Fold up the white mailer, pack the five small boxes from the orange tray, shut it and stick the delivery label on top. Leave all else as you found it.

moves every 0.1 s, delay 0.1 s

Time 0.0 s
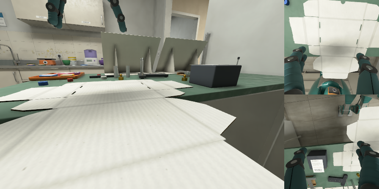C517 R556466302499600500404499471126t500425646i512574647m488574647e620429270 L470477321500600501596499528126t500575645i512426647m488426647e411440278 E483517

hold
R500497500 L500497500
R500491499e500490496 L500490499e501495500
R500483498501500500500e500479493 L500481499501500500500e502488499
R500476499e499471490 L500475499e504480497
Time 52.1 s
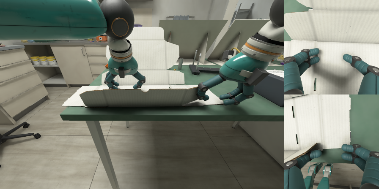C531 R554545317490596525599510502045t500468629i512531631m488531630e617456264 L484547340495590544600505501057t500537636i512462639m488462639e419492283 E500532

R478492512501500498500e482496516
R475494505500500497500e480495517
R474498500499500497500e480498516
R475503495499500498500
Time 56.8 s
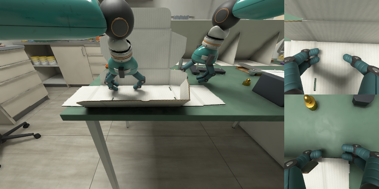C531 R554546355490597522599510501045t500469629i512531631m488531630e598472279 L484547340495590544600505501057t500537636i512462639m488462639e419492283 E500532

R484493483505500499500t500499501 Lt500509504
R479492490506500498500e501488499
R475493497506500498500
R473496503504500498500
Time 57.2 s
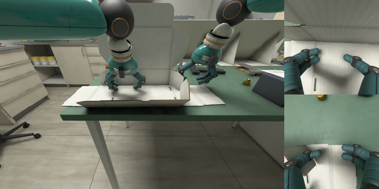C531 R550544348491595529600509501045t500468630i512531631m488531630e603468276 L484547340495590544600505501058t500537635i512462639m488462638e419492283 E500532

R474502506501500498500
R476507510498500498500
R478511513496500499500
R482513514496500499500 Lm500496502
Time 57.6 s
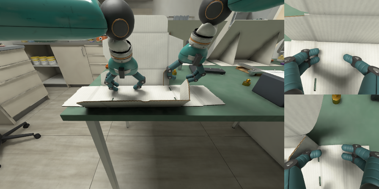C531 R539542349494594534600506501045t500468630i512531631m488531630e595469281 L484547340495590544600505501058t500537635i512462639m488462638e419492283 E500532

R487512514t500500499
R494506507501500500500 Lt500508505
R500499498503500501500
R504490486508500502500e525487491
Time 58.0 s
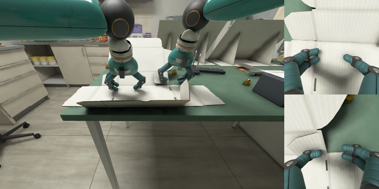C531 R532546353495595530600505501045t500469629i512531631m488531630e587472284 L484547340495590544600505501058t500537635i512462639m488462638e420492283 E500532

R507484476511501503500e535482485 L496521499
R512486470505501502500 Lt500509504
R517494469497500501500
R524500474492499501500 L496520499
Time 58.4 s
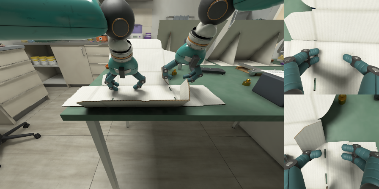C531 R535540344492591541600508501045t500468629i512531631m488531630e599466279 L484547340495590544600505501057t500536636i512462639m488461639e420492283 E500532

R531502480490499500500
R539501487487499499500
R544499492486499500500e518492486
R540498496488499500500e514493488 Lt500510504
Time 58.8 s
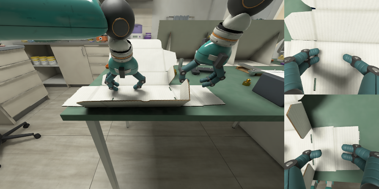C531 R548540334492596528600508501045t500468629i512531631m488531630e610463272 L485547340495590544600505501057t500536636i512462639m488462639e420492283 E500532

R532499498490499500500e508497492
R517499501494499500500 Lm500498502
R505501502 Lm500498501
hold
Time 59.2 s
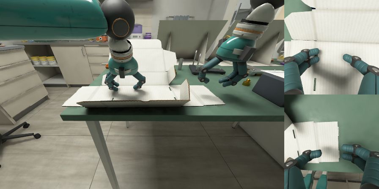C531 R562539332491599514600509502045t500468629i512531631m488531630e614461267 L484547340495590544600505501057t500536636i512462639m488462639e420492283 E500532

R500502502 L496521499
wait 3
R501502502
hold
hold
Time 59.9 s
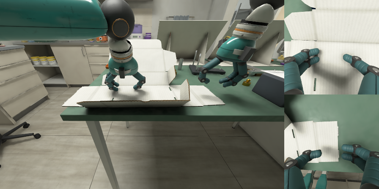C531 R562539332491599514600509502045t500468629i512531631m488531630e614462267 L484547340495590544600505501057t500537636i512462639m488462639e420492283 E500532

hold
R498488502501501499500t500496505i500505506m500505506 L497508496t500510504
R496474501503501499500t500494508 L497496493
R495466500505501499500i500505506m500505506 L500483491t500509503
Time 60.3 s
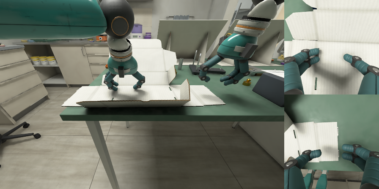C532 R562535331492598515600508501050t500466631i512533633m488533633e614460267 L484546339494590543600506501061t500540637i512462639m488461639e419492282 E500532

R493467498505500499500i500504504m500504504 L501472492t500504501m500500499e499484504
R486470498505500499500t500498501 L502469491t500496499m500501499e499481504
R477477498505501498500 L500472491499500500500t500491496i500504495m500505495
R463487499505500497500t500500499 L495472491496500498500t500489492i500505493m500506493
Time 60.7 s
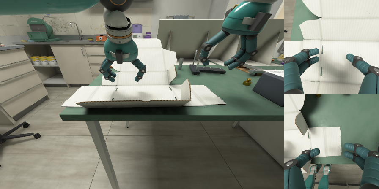C532 R558522331493597523600507501059t500462637i512538638m488538638e615453265 L484536336493590543600508501067t500546639i512462639m488461639e418486284 E500532

R452497499505500496500e471494524 L489473489491500496500t500493494m500505493
R447501499505500495500t500500501 L482474487487499493500i500504495m500505495
R446501499506500495500t500499501 L476478485486499491500t500499499
R447501499506500496500 L467487482488500494500t500499499i500502499
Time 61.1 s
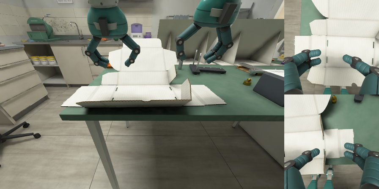C532 R536517331500595533600499501060t500462637i512539639m488539639e604450273 L479521330500595530600499501050t500535632i512469631m488468631e412480283 E500532

R448502499505500496500e454499522 L459495479491500497500t500498497e462496481
R452506501505500496500 L455500478493500498500t500497498e459497476
R459511502505499496500e461518516 L454503478494500498500t500499501i500502499m500502499e459498473
R476521504e477529512 L456508476494500498500t500499501i500499500m500501500
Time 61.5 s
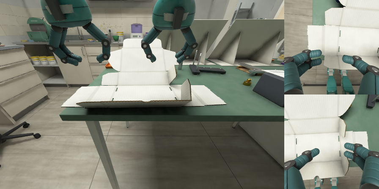C532 R515518331506591541600493501060t500461638i512539639m488539639e585450283 L461519320506598519600494501046t500533630i512470631m488469631e396478275 E500532

R491528507 L462510473494500499500t500499500i500501500m500501500
R498530508 L480518466i500499500m500499500
R500531507500500500500 L497526461498500500500m500499500
R501532507 L504528464t500499499
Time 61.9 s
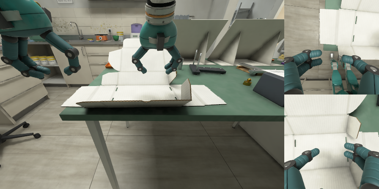C532 R510529334507590542600492501060t500461638i512538639m488539639e578460287 L448524307507599513600493502045t500532630i512470630m488470630e381479262 E500532

R501531508 L504523471
R500530507e495515501 L503513483
R500528506e494513500
R500517504
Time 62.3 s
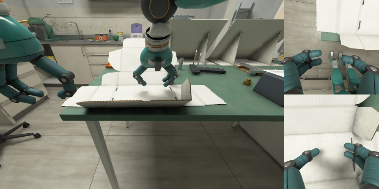C532 R510542337507590542600492501060t500461638i512538639m488539639e575468287 L450532296507599513600493502045t500531630i512470630m488470630e378483258 E500532

hold
hold
hold
L500501500
hold
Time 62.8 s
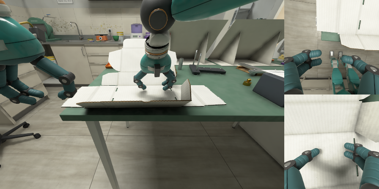C532 R510545338507590542600492501060t500461638i512538639m488539639e574471287 L450532297507599513600493502045t500531629i512469630m488470630e378483257 E500532

R500500500 L500502500
R500499499
hold
hold
hold
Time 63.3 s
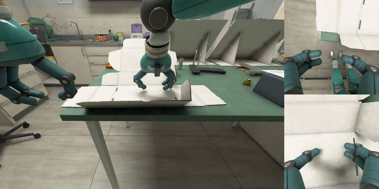C532 R510544337507590542600492501060t500461638i512538639m488539639e575470287 L450533297507599512600493502045t500531629i512469630m488470630e378483257 E500532

R500502500
R500504499
R500506499
R500507500
R500507500
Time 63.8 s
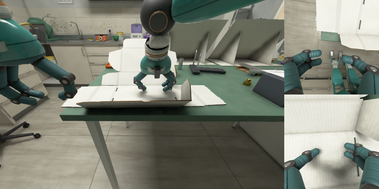C532 R510546337507590542600492501060t500461638i512538639m488539639e574471287 L450533297507599512600493502045t500531629i512469630m488470630e378483257 E500532

R500500500
hold
hold
hold
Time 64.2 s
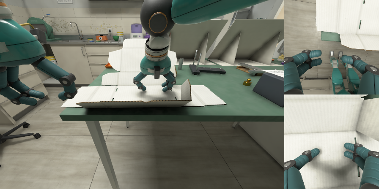C532 R510546337507590542600492501060t500461637i512538639m488539639e574472287 L450533297507599512600493502045t500531629i512469630m488470630e378484257 E500532

Rt500499500
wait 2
R500503500 L500500500
R500506500
R501508500
R501511499t500499501m500499500
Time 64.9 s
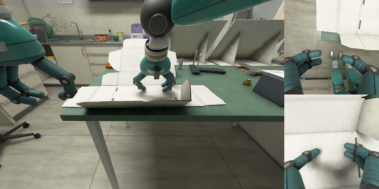C532 R510546337507590543600492501060t500462637i512538639m488539638e574472287 L450533297507599513600493502045t500531629i512469630m488470630e378483258 E500532

R501513499
R502515499
R502515499t500498502
Rt500497503m500497502
hold
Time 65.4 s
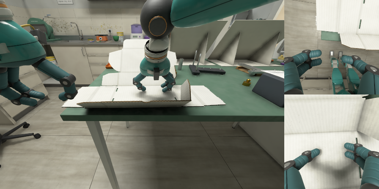C531 R510547338506590543600493501060t500463636i512538639m488540637e574473287 L450533297507599512600493502045t500531629i512469630m488470630e378484258 E500532

R503515499
Rt500496504m500495503 L500500502
R503517499 L500508502
Rt500495504 L501519501501500499500
Rm500495502 L502525501501501498500
Rm500494502 L502525502501501498500
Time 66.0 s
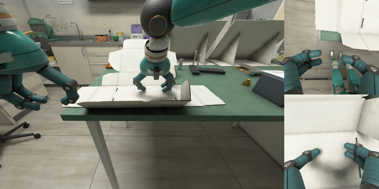C531 R510547338506590543600493501060t500462637i512538639m488540638e574473288 L450537297508599513600492502045t500531629i512469630m488470630e378486257 E500532

L500520507502500499500
Rt500494504 L499513513503500499500
R502517500t500494503 L497506520503500499500
Rm500494502 L496500525503500500500
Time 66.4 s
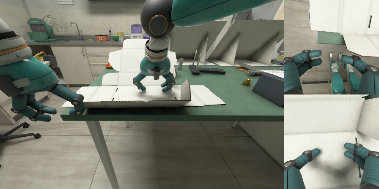C531 R510546338506590543600493501060t500462637i512538639m488539639e575473288 L450546299510598515599490501045t500531629i512469630m488470630e378491255 E500532

Rt500493503 L497497528505499500500
Rm500493501 L499496528507499500500
Rt500493503 L503495528507499500500
L507494527506499500500
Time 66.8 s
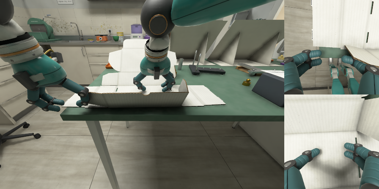C531 R510546338506590543600493501060t500462637i512538639m488539639e575473288 L449546309510597522599489501045t500531629i512469630m488470630e379491257 E500532

L513493522503499501500t500501500
Rt500493503 L518492517501500502500
L523492510501500502500e520497520
Rm500493501 L525494503500500503500
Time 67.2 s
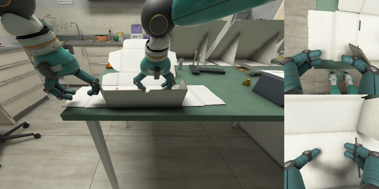C531 R510546338506590543600493501060t500462637i512538639m488539639e575473288 L454542318509596528600491501044t500531629i512469630m488470630e385492263 E500532

L526498498500500503500
L525504495
L522509492
L519512489
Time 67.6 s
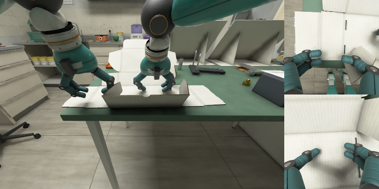C531 R510546338506590543600493501060t500462637i512538639m488539639e575473288 L464541318506596528600494500045t500532629i512469630m488470630e394493270 E500532

L514511490
Rt500493502m500493500 L509508494
L503500503498500500500
L498493513496500499500
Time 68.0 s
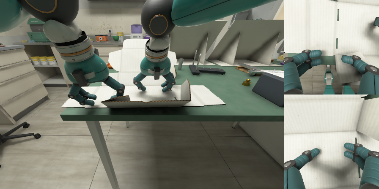C531 R510546338506590543600493501060t500461637i512538639m488538639e575473288 L471545313505596528600494501045t500532629i512469630m488470630e398497271 E500532

L493488524494500498500
L489489531493500497500
L484496532493501498500
R500518499 L479503531493501499500
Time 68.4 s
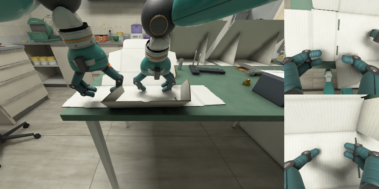C531 R510546338506590543600493501060t500461637i512538639m488538638e575473288 L469541321508598520600492501045t500532629i512469630m488470630e399493273 E500532

Rm500494501 L472507527494500500500e497493501
Rt500495503 L466509522496500500500e491493497
L461508516
L457506513
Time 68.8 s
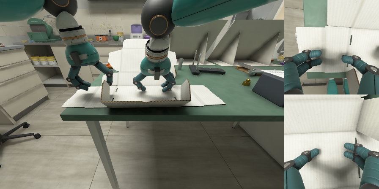C531 R510546338506590543600493501060t500461637i512538639m488538638e575473288 L458543332509599511600491501045t500532629i512469630m488470630e398490274 E500532

L459505519501500500500
Rt500495503 L463505528503500500500
L473505536505500501500
L483504540505499501500
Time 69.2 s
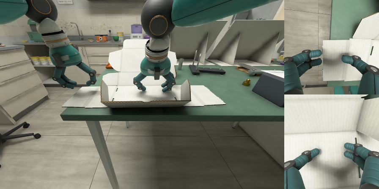C531 R510546338506590543600493501060t500461637i512538639m488538638e575473288 L440545340509599513600491501045t500532629i512469630m488470630e393489270 E500532

L492503542
Rt500495503 L498503542503500500500
L503503542504500500500
L505502539
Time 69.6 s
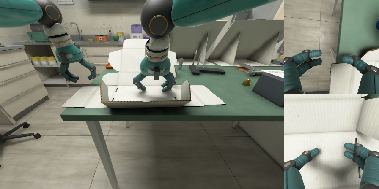C531 R510546338506590543600493501060t500461637i512538639m488539638e575473288 L435546357509598518600491501045t500532629i512469630m488470630e403489277 E500532

L513502526502500501500
Rm500493501 L521502511
L524502503
L523502500
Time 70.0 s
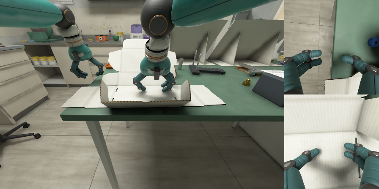C531 R510546338506590543600493501060t500461637i512538639m488539638e574473288 L439546367509597521600491500045t500532629i512469630m488470630e416487283 E500532

L518503494500500499500e495502498
Rt500496503m500492501 L510503488
L503502491
L502503496499500499500
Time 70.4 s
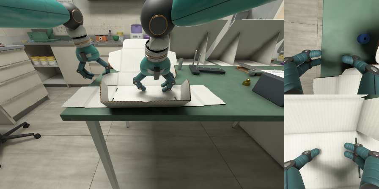C531 R510546338506590543600493501060t500461637i512538639m488539638e574473288 L448546365509597522600491501045t500532629i512469630m488470630e415487283 E500532

hold
Rt500495503
L501505499
L501505492
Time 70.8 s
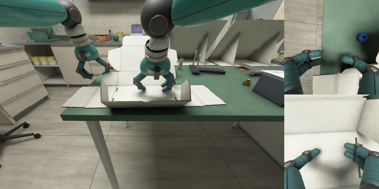C531 R510546338506590543600493501060t500462637i512538639m488539639e575473288 L448545364510597522599489502045t500532629i512469630m488470630e414488282 E500532

Rm500491501 L501504484
L501503478
L501499478501501501500
L502498477502501501500
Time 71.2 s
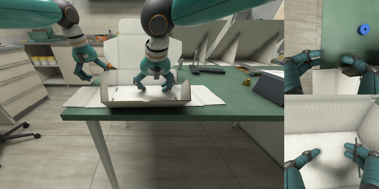C531 R510546338506590543600493501060t500462637i512538639m488539639e575473288 L448546359510597521599489502045t500532629i512469630m488470630e407489279 E500532

L504498477502500500500t500499500
Rm500491501 L509496480504500500500
L515493484506500501500
L520492491506500502500e499497500
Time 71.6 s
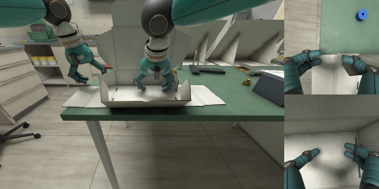C531 R510546338506590543600493501060t500462637i512538639m488539639e575473288 L450543347510596526599490501044t500531629i512469630m488470630e398491274 E500532

L524494497505500503500e508496506
L527497503503500503500
L526501506501500502500
Rm500491500 L524506510499500502500t500502500
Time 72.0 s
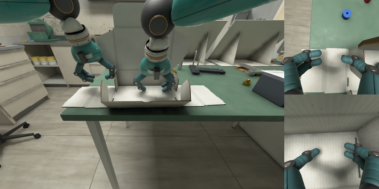C531 R510546338506590543600493501060t500462637i512538639m488539639e575473288 L460540345506594534600493501044t500530629i512469630m488470630e401490275 E500532

L522511513497500501500
L518513515497500500500t500502501
L513513515497500500500
Rm500491500 L507508508499500500500
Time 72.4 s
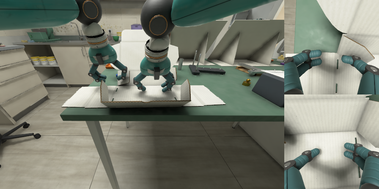C531 R510546338506590543600493501060t500461637i512538639m488538639e575473288 L470543349505595531600495501045t500532629i512469630m488470630e412492280 E500532

Rt500495502 L501500499503500500500
L496490488508500499500
Rm500491500 L493484478511499497500
L489487471e465498484
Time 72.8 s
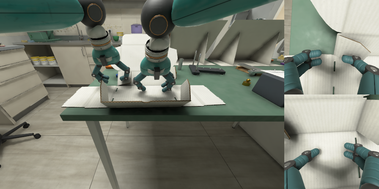C531 R510546338506590543600493501060t500461637i512538639m488538638e575473287 L471543348505593536600494501046t500532630i512469630m488470630e410492279 E500532

L484494469499500499500t500499499
Rt500496503 L477499473493501499500
L470502478489501499500
L461502485487501500500
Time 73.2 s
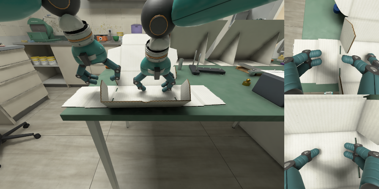C531 R510546338506590543600493501060t500461637i512538639m488538638e575473288 L464538335508592538600491501045t500532630i512469630m488470630e397491273 E500532

L457500491486502500500t500502501i500497502m500497502
Rt500496503m500492501 L463499495489506499500t500506507i500489513m500489513
L473499498493511497500t500518516i500482516m500482516
Rt500496503 L487500500500519495500t500525515i500477513m500477513
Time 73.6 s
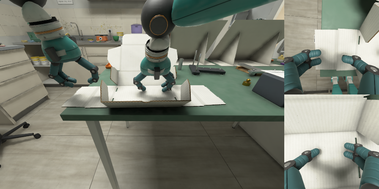C531 R510546338506590543600493501060t500461637i512538639m488538638e575473288 L448538329510597521600491498050t500533631i512466634m488466634e387488266 E500532

L498502502507527492500t500526509i500474506m500474506
L505502503510530491500t500525503i500475501m500475501e486502485
L507502503511530491500i500483500
L509503504511530490500i500491499m500491499
